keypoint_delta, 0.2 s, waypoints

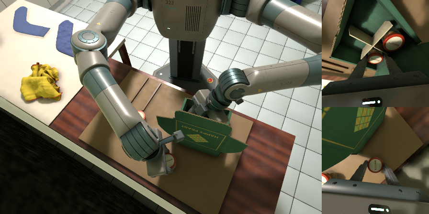R -29 685 146, 21 98 3, 15 0 -99, 58. L 52 683 255, -46 87 -20, 40 0 -91, 63. Camera 746, -7 88 47, 100 7 0

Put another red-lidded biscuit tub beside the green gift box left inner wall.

R495484503499500497500501506 L501486500
